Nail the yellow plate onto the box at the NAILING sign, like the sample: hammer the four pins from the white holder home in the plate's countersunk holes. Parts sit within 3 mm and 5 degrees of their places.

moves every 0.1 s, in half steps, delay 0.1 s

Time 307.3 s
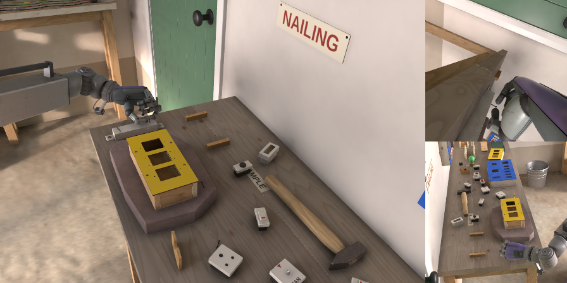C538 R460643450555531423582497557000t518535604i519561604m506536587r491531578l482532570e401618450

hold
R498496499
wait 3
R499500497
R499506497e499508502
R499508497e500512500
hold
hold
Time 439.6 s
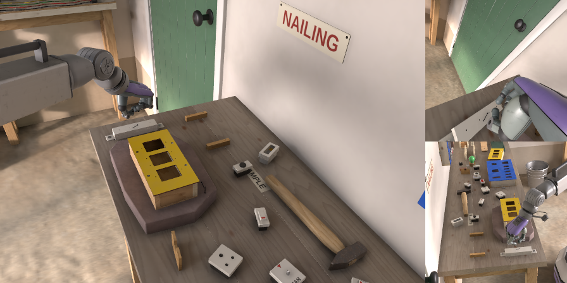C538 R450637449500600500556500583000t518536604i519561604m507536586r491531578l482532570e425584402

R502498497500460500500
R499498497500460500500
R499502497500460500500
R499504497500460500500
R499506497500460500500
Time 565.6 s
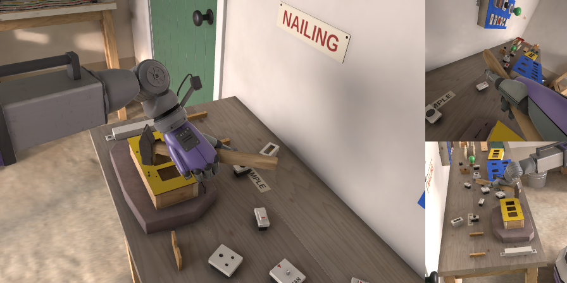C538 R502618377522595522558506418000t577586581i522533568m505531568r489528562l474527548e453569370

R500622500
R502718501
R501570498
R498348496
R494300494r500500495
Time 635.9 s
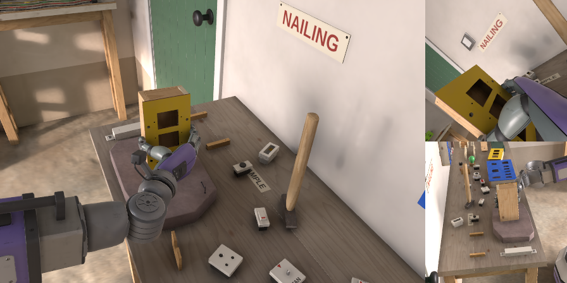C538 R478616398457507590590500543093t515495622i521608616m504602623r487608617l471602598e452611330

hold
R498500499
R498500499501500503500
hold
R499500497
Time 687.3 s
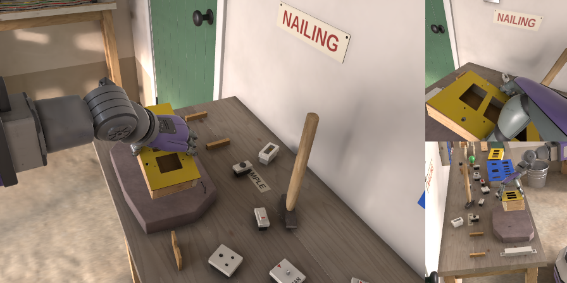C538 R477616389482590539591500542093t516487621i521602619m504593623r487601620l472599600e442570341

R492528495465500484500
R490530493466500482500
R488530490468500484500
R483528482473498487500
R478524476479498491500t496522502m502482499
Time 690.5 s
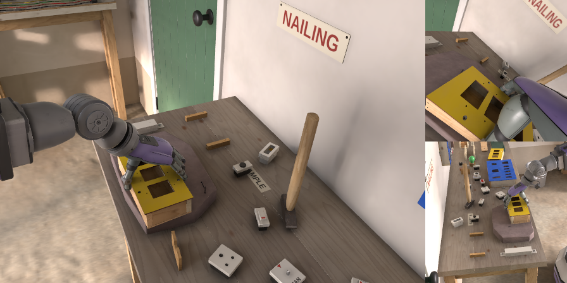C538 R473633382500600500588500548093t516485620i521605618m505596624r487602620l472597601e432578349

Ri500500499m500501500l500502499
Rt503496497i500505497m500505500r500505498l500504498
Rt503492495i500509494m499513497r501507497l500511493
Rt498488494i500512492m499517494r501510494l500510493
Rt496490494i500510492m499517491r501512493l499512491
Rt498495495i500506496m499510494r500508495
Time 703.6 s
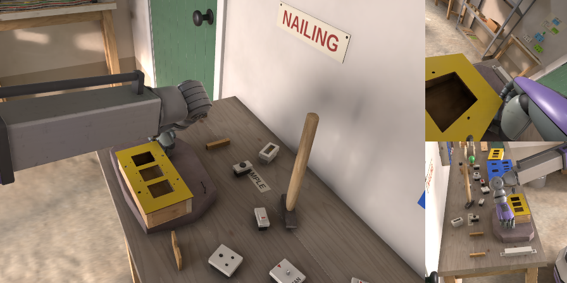C538 R471643416500600500433500575000t518536604i519559604m506536587r492532578l481532571e473588382

R501502496t501509495i502491495m500498496l502499496
Rm500498496r500499496
R499500497t499497503i499504503m500501503r500500502l500501502
Rm500501503l500501502
R499498497l500501502
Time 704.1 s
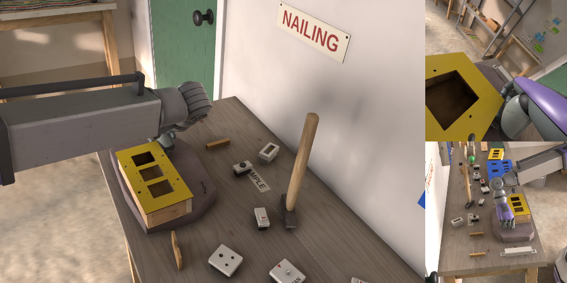C538 R471644416500600500433500575000t518542602i520554601m506535585r492531576l482532568e473589382

Rm500501501l500501502
Rt500497502i499503502
Rt500497502i499504502
Rt500496502
Rt500500501i500500501
Rt500503501i500497500
hold
Ri500496500
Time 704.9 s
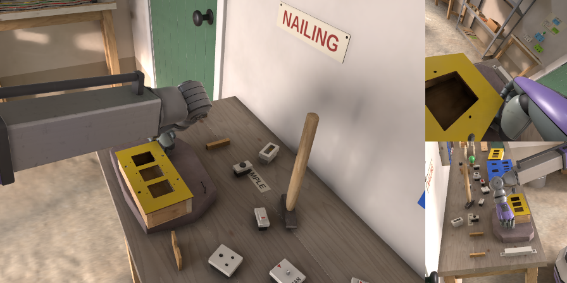C538 R471644416500600500433500575000t517540603i519556603m506536587r492531578l482533570e473589382

R498504499t500502501
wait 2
Rt500502500i500499499
hold
R498502499
Rt500498500
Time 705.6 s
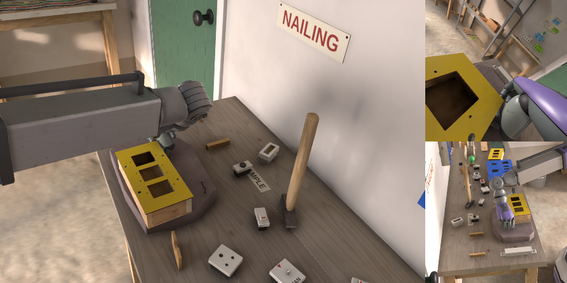C538 R471644416500600500433500575000t517542603i520554603m506536587r492531578l482533570e473589382

R498504499t501501499i501496498m500499498r500500498l501499499
Rt501504497i501494496m500498496r500499496l501499496
R499502497m500498496l502499496
Rt501505498i501495497m500498496r500499496l502499496
R499502497t501502500i501497499m500498496r500499496l502500496
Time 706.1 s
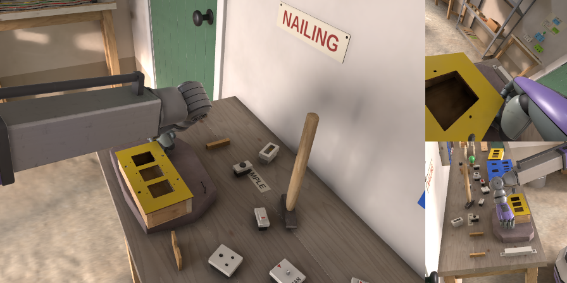C538 R471644416500600500433500575000t517542602i520552602m506535583r492530575l482532567e473589382

Rm500499496r500499496l501499496
Rm500499496r500499496l500500497
R498504499t501502500r500500496l500500499
Rt501503499i500497498m500500497
Rt501504499m500500497r500500497l500500499
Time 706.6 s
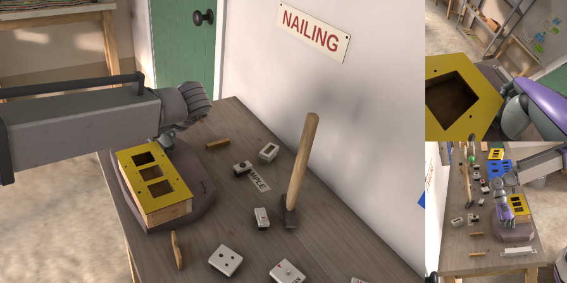C538 R471644416500600500433500575000t517542602i521551602m507533578r492529570l483531561e473589382

R499502497i500496497m500500497r500500496
Rt501505498i501495497m500500496l501500498
R501504498t501504499i501496498m500500496r500500496l501500498
Rt501503500i501497499m500500499l501500500
Ri500497498m500500502r499500500l500500502
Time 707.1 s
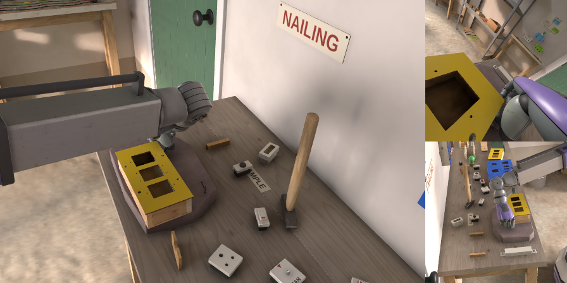C538 R471644416500600500433500575000t517542602i520551602m507533573r492529567l483531559e473589381

hold
Rt500504499i500496498m500500501r499500499
Rt501502500i501497499m500500501r500500499
R501498498m500500501l501500502
Rm500500502r500501500
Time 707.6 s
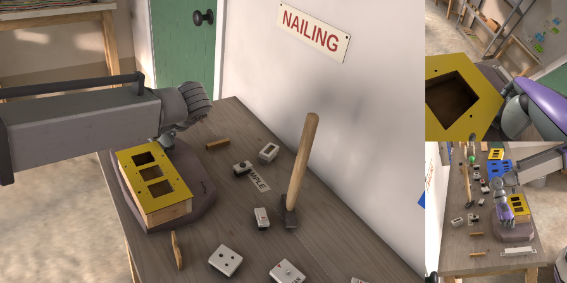C538 R471644416500600500433500575000t518542602i520551602m507533574r492529567l483531560e473589381

R498496499t500502499i500498498
R498492499
R498484499
R501474498
R501464498
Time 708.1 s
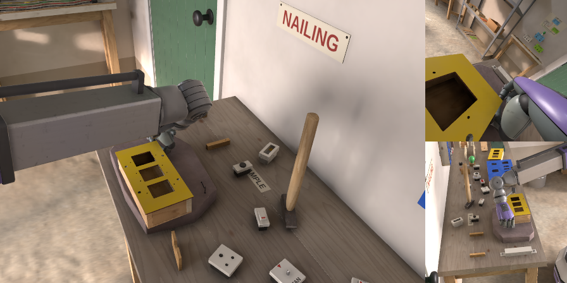C538 R471643416500600500433500575000t517542602i520551602m507533576r492530568l483531561e473588382

R504454498
R506448499
R506450499
R504458501
R503474499
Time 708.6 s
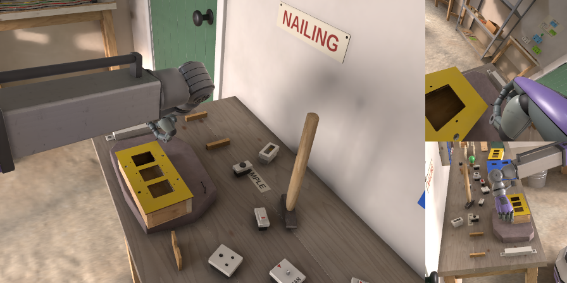C538 R472632416501600500433500575000t517542602i520551602m507533576r492530568l483531561e474579382

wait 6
Rm500501502r500500501l501500502
Rm500501503r500500502l500501503
Rm500501504r500500502l500501504
Rr499500502
Rl501500503
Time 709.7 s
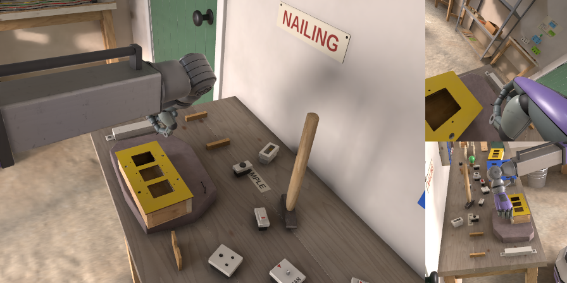C538 R472629417500600500433500575000t517542602i520551602m507534579r492530571l482531563e474576382

Rm500500501
hold
Rm499499504
Rm499504509
Rm499505510
Rm499506509
Rm500506509
Rm500507509
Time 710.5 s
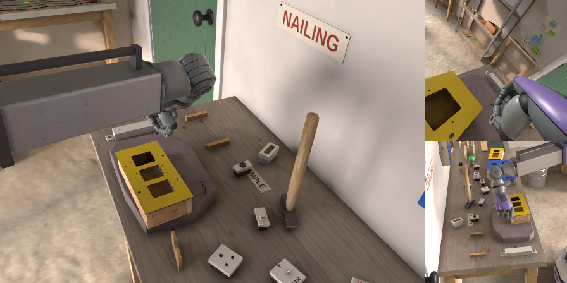C538 R472629417500600500433500575000t517542602i520551602m505538590r491530573l483531565e474576382

Rm500507509
Rm499508508
Rm499508508
hold
hold
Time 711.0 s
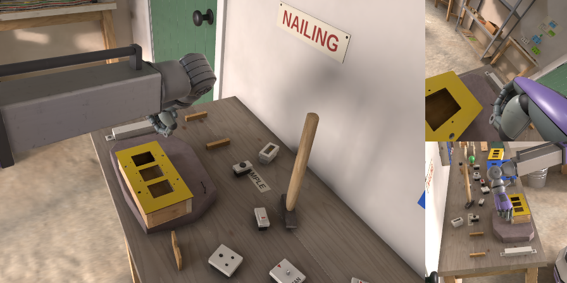C538 R472629417500600500433500575000t518542602i520551602m505548602r491530573l483531565e474576382

Rm500494500
Rm500504505
hold
Rm500508506
Rm500505505
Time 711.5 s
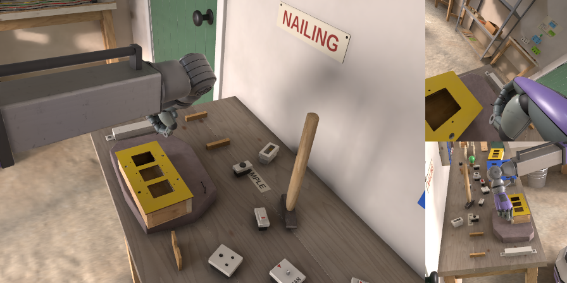C538 R472629417500600500433500575000t517542602i520551602m505552608r491530573l483531565e474576382

hold
Rm500503504
hold
hold
R499494497502508501500
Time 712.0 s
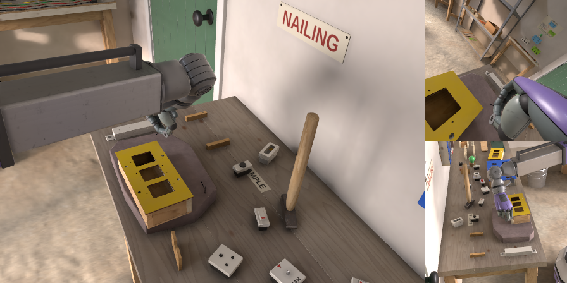C538 R472629417500600500433500575000t518542602i520551602m505558615r491530573l483531565e474576382

R499488497502518501500m499504503
R498482496500530500500
R498480499500536500500m500503503
R498480499500540500500m500503503
R499480497500540500500m500503503
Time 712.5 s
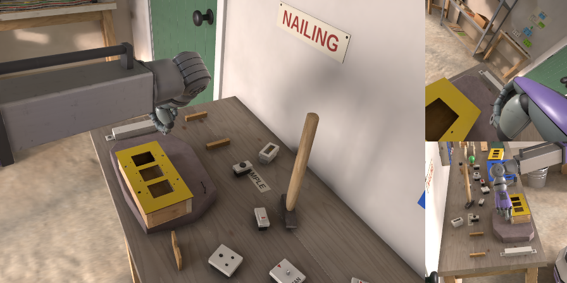C538 R472627417500600500447500585000t518543602i520551602m504562618r491530573l483531565e471574379

R500478493500540500500m500503503
R502476489501540498500
R504474483501540498500
R507474478501542498500
R509474475500540500500
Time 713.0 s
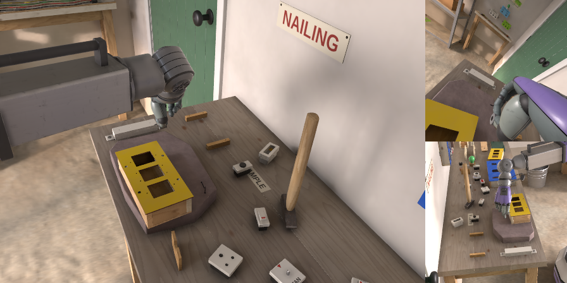C538 R473622415500600500480500598001t518543602i520551602m504566622r491530573l483531565e463570372

R510474473500540500500
R509474475501540496500m500501501
R509476475498538492500
R505484482498524492500
hold
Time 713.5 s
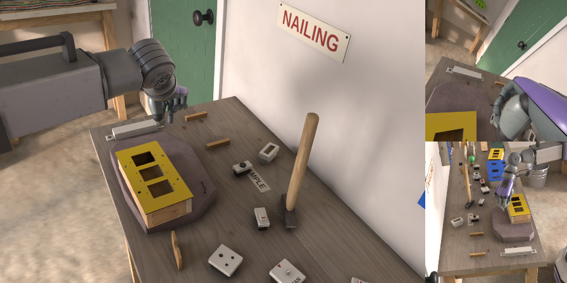C538 R475616410502600499514500599001t518543602i520552602m504567623r491530573l483531565e455565365

hold
R502498494499504494500
R504496491496508488500
R505496489493512481500
R504496491494508484500
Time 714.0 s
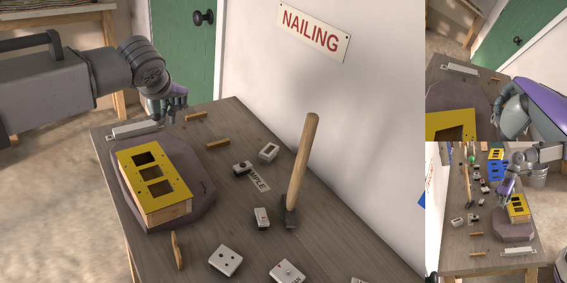C538 R476615408507600498521501598001t518544602i520552602m504568623r491530573l483531565e451564364

hold
hold
hold
hold
hold
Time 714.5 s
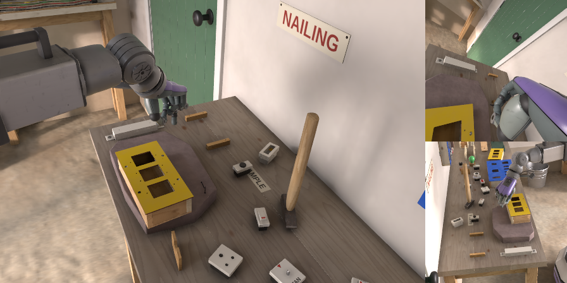C538 R477615407514599494525502597001t518544602i520552602m504568623r491530573l483531565e448563365

hold
hold
hold
R500502507502502504500
R500508519504506508500
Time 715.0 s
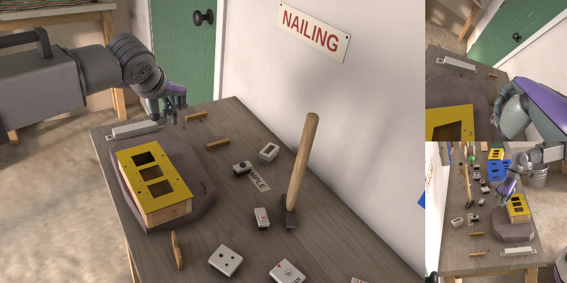C538 R477615407514599494525502597001t518544602i520552602m504568623r491530573l483531565e448563365

R498516532505508511500
R499520538506510513500
R500522540507510514500
R500524536506508513500
R497530527504506508500
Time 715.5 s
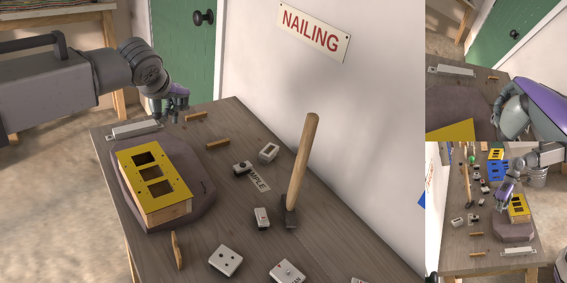C538 R476619415504600498531501595002t518544602i520552602m504568623r491530573l483531565e451567371

R498536518502502504500
R499538509
R501538506502500501500
R499540504
R499538504
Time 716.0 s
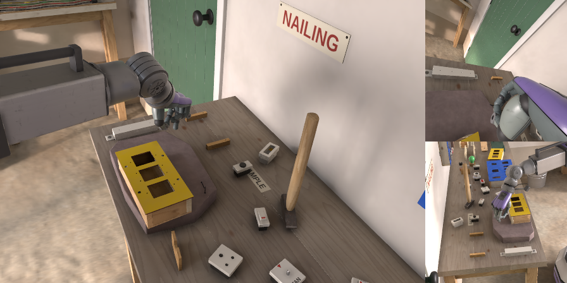C538 R476628420500600500533500594002t518544602i520552602m504568623r491530573l483531565e453575375

R499534504
R499526502
R500514500
hold
hold
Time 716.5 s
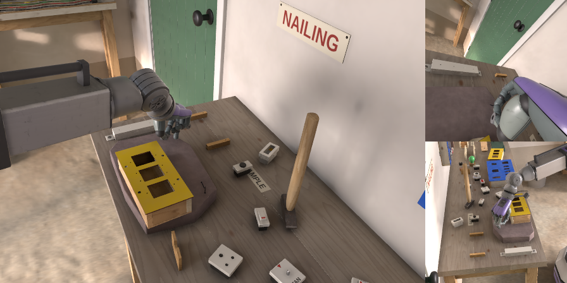C538 R476636422500600500533500594001t518544602i520552602m504568623r491530573l483531565e453582377

hold
hold
Rt500501500i500499499m501482488r500501505l500501506
Rt500503500i500497498m502469464r500501503l500501504
Rt501504499i501496498r500500499l500501501
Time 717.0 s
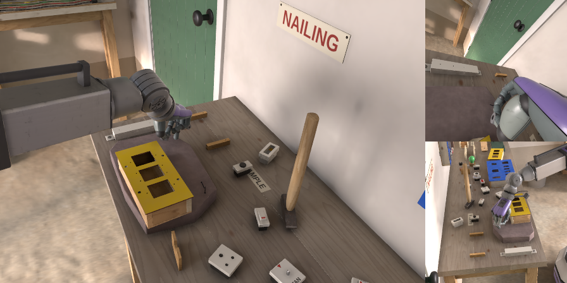C538 R476636422500600500533500594000t518544602i520552602m504564621r491530574l482531566e453582377

Rr500499496l501500497
Rr500499496l501500497
Ri500495497m500498496r500499496l501500497
Rm500498496r500499496l501500497
Rm500498496r500499496
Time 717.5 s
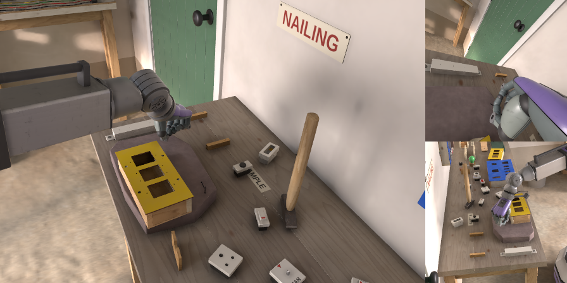C538 R476636422500600500533500594000t518544603i521552603m506537587r492530573l482531565e453582377

Rm501498496r500500497
Rt501505498m501498496r500500497
Rm500498496
Rm500499496
hold
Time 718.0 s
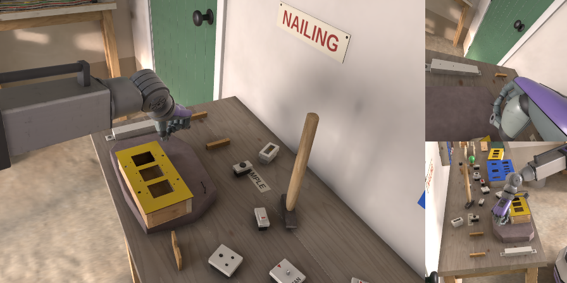C538 R476636422500600500533500594000t517544603i520553603m507534581r492529570l483531562e453582377

Ri501495496m500500497r500500498l501500500
Rt501506497i501494495m500499496r500500497l501500499
Rt501507496m500499496r500500496l501500498
Ri500493495m500499496r500499496l501500497
hold
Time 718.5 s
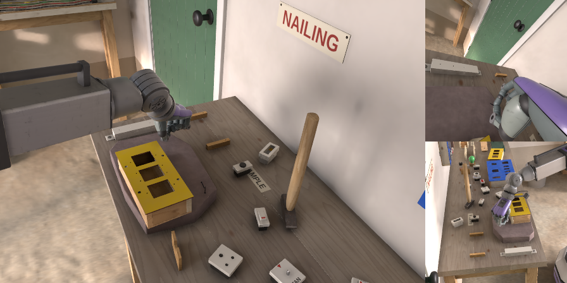C538 R476636422500600500533500594000t518544604i521553603m507532576r492529568l483531560e453582377

Rm500500497r500500496l501500498
Rt501504498i499496496r499501498l501500500
Ri498496497m500501500r499501500l501500502
Rm500501503r499501502l500500504
hold
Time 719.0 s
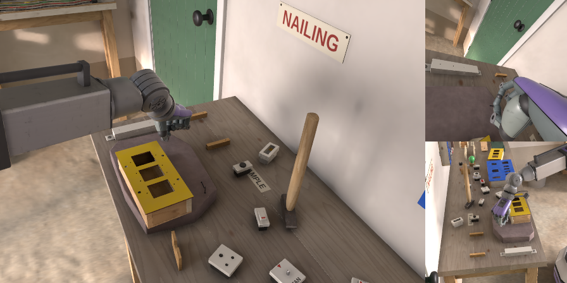C538 R476636422500600500533500594000t517545603i522552603m507532572r492529565l483531558e453582377

Rm500500503r500500501
Ri501495496m500500502l501500502
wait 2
Rm500501502r500500501l501501503
Rm500501503r500500502
Rm500501504r499501502l500501504
Rr499501502
hold
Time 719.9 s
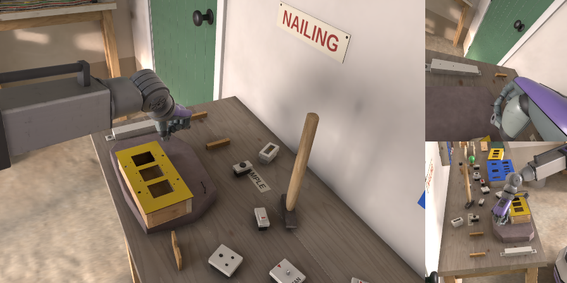C538 R476636422500600500533500594000t516544603i520553603m507534579r492530572l483531564e453582377

hold
Rm499499504
Rm499504508l501500501
Rm499505510
Rm499505509
Rm499506509
Rt502504498m500507509
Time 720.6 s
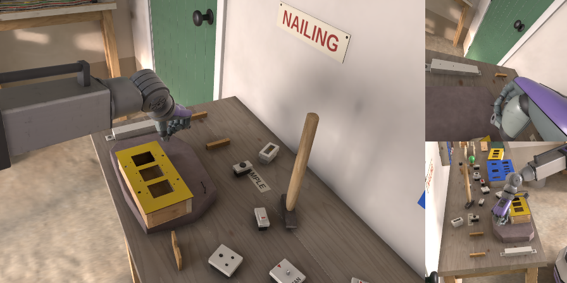C538 R476636422500600500533500594000t516544603i520553603m506537589r491531573l482531565e453582377

Rm500507509
Rm500507509
Rm499507509
hold
Rm499508508
